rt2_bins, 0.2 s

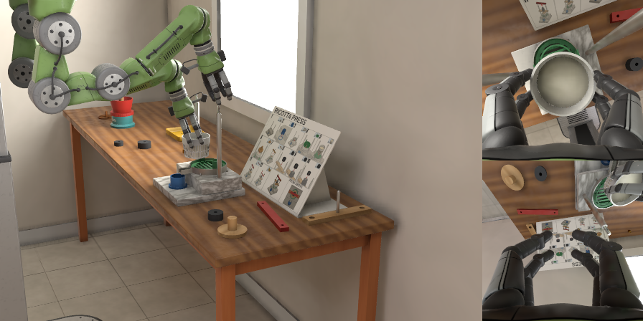R 564 -201 1134, 34 0 -94, 11 99 4, 29, tips 18 -23 146, 18 22 147, -18 22 146, -18 -23 147. L 557 0 951, 31 -11 -94, -34 -94 0, 87, tips 18 52 147, 18 -51 147, -18 -50 147, -18 52 146. Base. Camera -246 -1995 1540, 42 86 -30, 90 -44 0

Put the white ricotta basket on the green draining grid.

0 128 128 128 128 128 128 196 128 128 128 128 128 128 128 128 128 128 128 128 149 127 124 128 130 128 109 128 128 128 128 128 128 128 128 128 128 128 128 128 128 128
